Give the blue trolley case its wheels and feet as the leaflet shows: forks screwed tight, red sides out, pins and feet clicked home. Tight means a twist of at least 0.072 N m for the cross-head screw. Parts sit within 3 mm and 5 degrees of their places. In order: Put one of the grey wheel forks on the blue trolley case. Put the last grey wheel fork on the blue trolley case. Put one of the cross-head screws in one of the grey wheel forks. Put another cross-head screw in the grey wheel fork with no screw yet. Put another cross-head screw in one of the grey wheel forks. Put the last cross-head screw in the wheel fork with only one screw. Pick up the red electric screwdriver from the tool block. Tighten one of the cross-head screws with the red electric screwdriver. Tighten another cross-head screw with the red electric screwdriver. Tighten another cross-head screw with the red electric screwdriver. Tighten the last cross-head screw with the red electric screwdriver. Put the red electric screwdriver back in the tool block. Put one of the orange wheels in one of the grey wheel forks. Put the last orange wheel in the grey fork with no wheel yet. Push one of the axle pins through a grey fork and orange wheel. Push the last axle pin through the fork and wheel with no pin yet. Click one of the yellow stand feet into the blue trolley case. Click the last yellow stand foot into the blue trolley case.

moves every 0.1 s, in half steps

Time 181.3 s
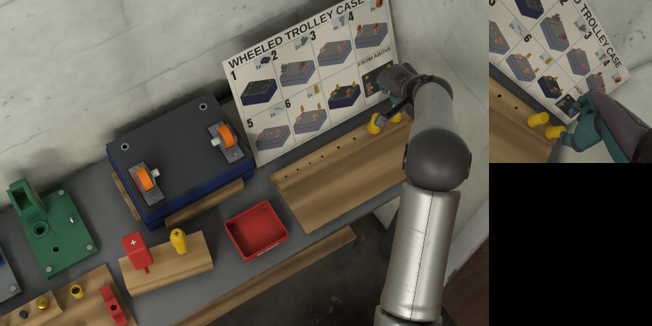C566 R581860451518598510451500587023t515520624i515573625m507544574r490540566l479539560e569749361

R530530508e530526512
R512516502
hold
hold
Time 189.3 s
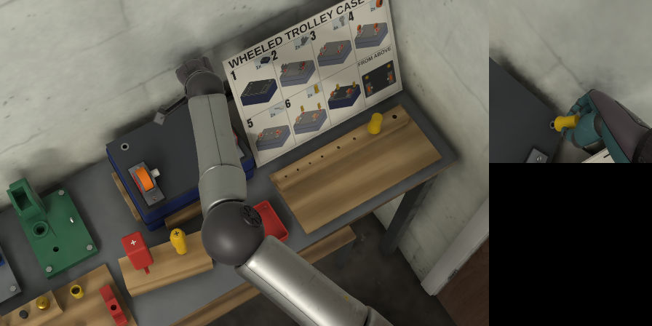C566 R471849451521597512451500587010t515529624i516564625m507545562r490543556l478542551e491768340

hold
hold
R505496498
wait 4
R502506497
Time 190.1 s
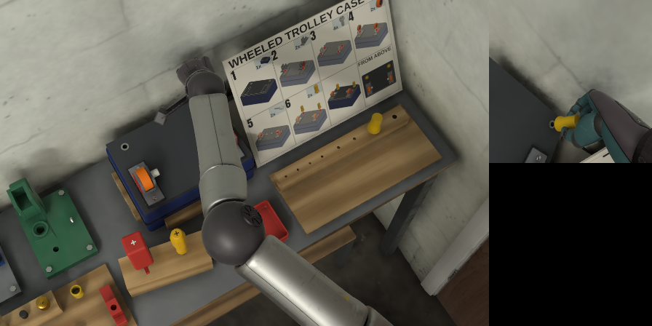C566 R471848451521597512451500587010t515529624i516564625m507545562r490543556l478542551e491768340

R500514496503500499500
R500520496
R500520496
R504520497
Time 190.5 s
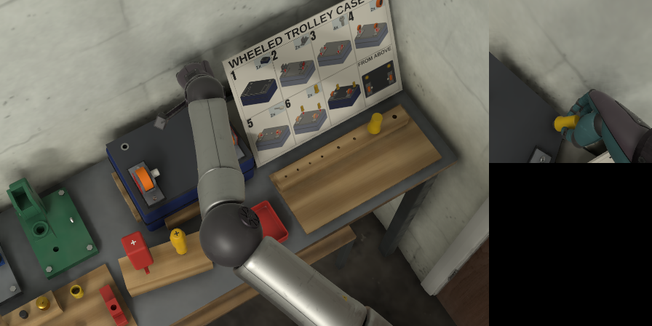C566 R471852450521597513451499587010t515529624i516564625m507545562r490543556l478542551e490769340

R504518497
R504512497
hold
hold
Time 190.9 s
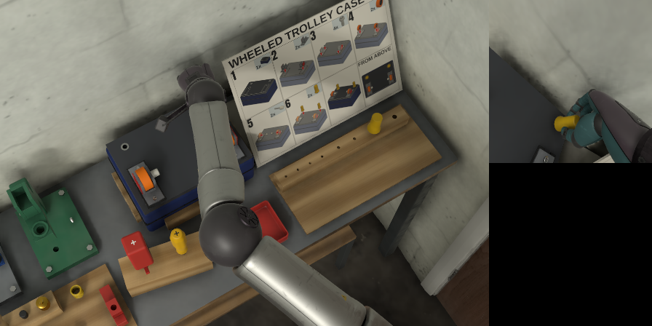C566 R471854450521597513451499587010t515529624i516564625m507545562r490543556l478542551e490770340

hold
R501508498t503515496i502486496m500500501r500500501l500500501
R503520499t504525491i504476491
R503528499t504533486i505469486
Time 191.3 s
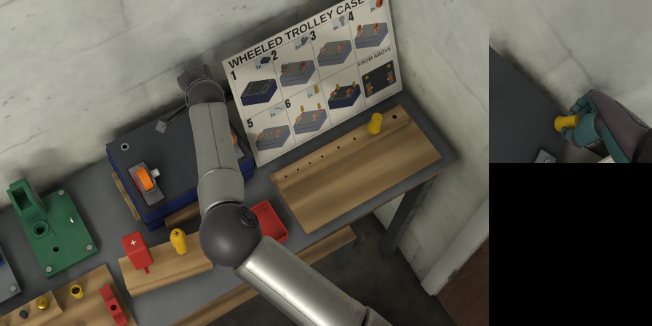C566 R471855450521597513451499587009t516530624i517563625m507545563r490543556l478542551e490771340

R504534497
R502544497t504533486i504469485r500500499
R504550497t504532486i505468485
R504550497e502518513
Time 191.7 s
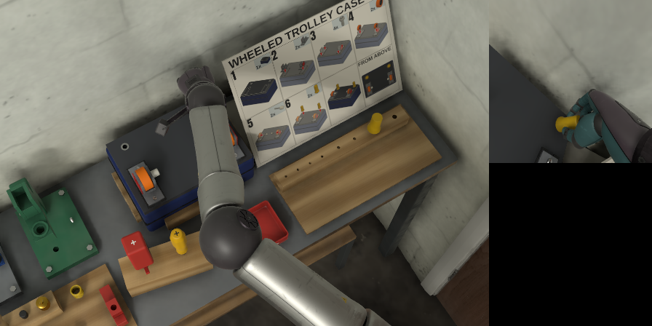C566 R471856450521597515451497587009t513530624i515562625m507545563r490543556l478542551e490772341

hold
hold
hold
hold
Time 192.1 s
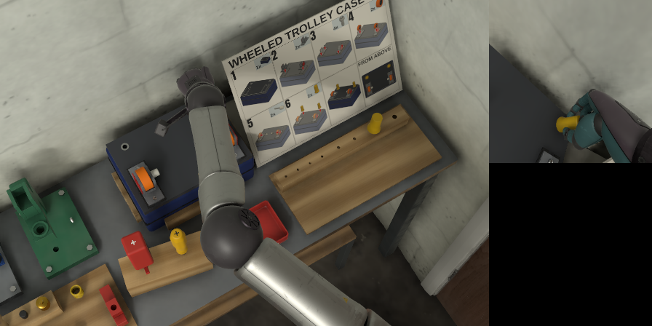C566 R471857450521597515451497587009t512530623i515562625m507545563r490543556l478542551e490772341

R507532499
R507516499
R507504499
R507492499
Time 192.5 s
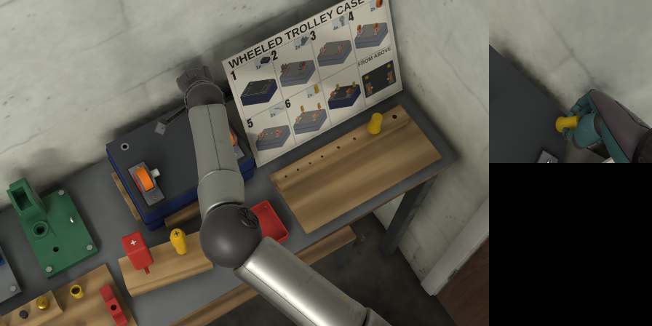C566 R471856450521597513451499587009t513529623i515562625m507545563r490543556l478542551e490772341

R505492498
hold
R505494498
hold
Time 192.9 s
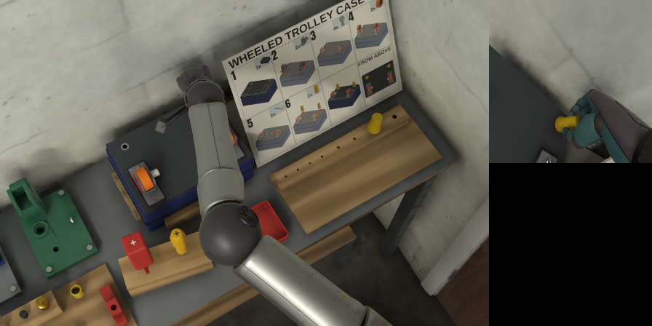C566 R471856450521597513451499587009t514529624i515562625m507545563r490543556l478542551e490771341

hold
Rt502518495i503484494
Rt500499500i500499500
Rt500498500i500502500
Rt500496500i500504500
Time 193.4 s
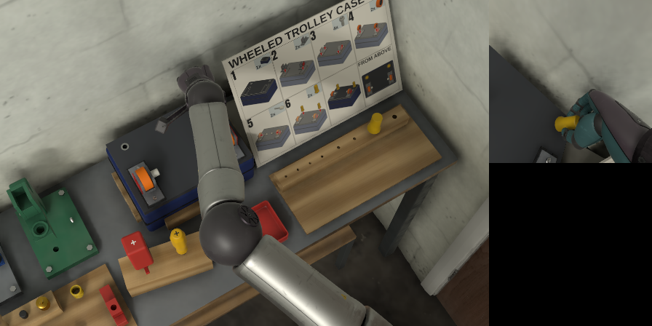C566 R471855450521597513451499587013t514527624i515565625m507545563r490543556l478542551e490771341

Rt500491500i500509500m500500502r500499502l500500501
Rt501492500i500510500m500498506r500497503
Rt501495500i499507500m499498508r500499505l501497504
Ri500502500m499499507r500499503l501498506
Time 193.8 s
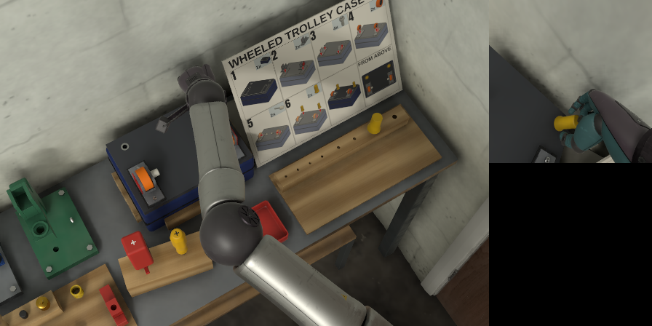C566 R471855450521597513451499587024t515520624i515574625m506543570r490541560l478540554e490771341

Ri500499500m499500505r500500502
Ri500499500r500501504
Rm500500502r500500504l500500502
hold
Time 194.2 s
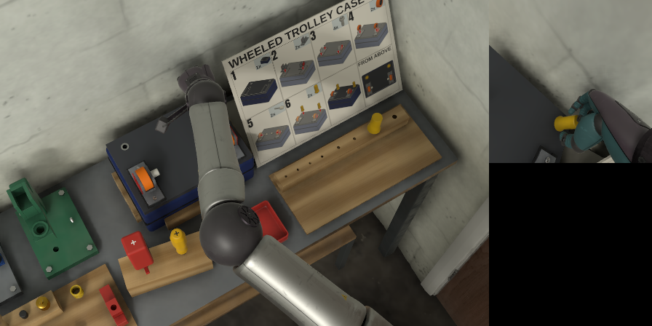C566 R471855450521597513451499587024t515520624i515574625m506543573r490541564l478539559e490771340

hold
R504476497r500499501l501500501
R504454497r500499501
R504426497r500499501
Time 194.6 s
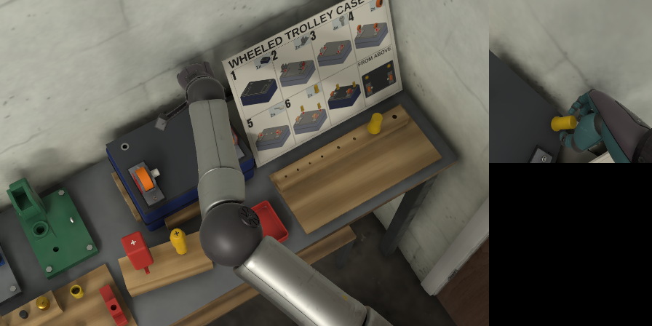C566 R471851450521597513451499587024t515520624i515574625m506543574r490540565l479539560e490769340

R505410498499500502500
R514390499e521448487
R527378497498500503500
R552376497497500505500
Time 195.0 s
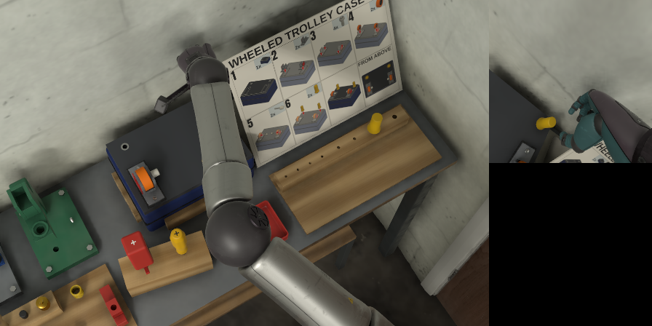C566 R474833450520597512451499587024t515520624i515574625m506543574r490540566l479539560e493761337

R575386497496500507500
R599410496496500507500
R617434492496500507500
R631464491496500507500e572438506
